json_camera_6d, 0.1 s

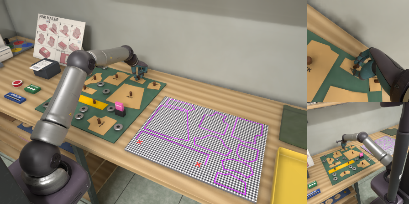R -89 -150 1360, 2 79 62, 53 -53 66, 18, tips 15 29 124, 23 62 126, 6 62 126, -10 40 66, -21 39 59. Base. Camera 746, -1 -79 -61
{"arm": {"position": [-0.089, -0.150, 1.360], "rotation": [-0.847, -0.317, 0.428, 0.532, -0.528, 0.662], "gripper": 0.018, "thumb": [0.015, 0.029, 0.124], "index": [0.023, 0.062, 0.126], "middle": [0.006, 0.062, 0.126], "ring": [-0.010, 0.040, 0.066], "little": [-0.021, 0.039, 0.059]}, "base": [0.000, 0.000, 0.000]}

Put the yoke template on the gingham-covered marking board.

{"arm": {"position": [-0.089, -0.148, 1.361], "rotation": [-0.847, -0.317, 0.428, 0.532, -0.528, 0.662], "gripper": 0.010, "thumb": [0.015, 0.033, 0.124], "index": [0.023, 0.056, 0.126], "middle": [0.006, 0.057, 0.126], "ring": [-0.010, 0.041, 0.066], "little": [-0.021, 0.039, 0.059]}, "base": [0.000, 0.000, 0.000]}
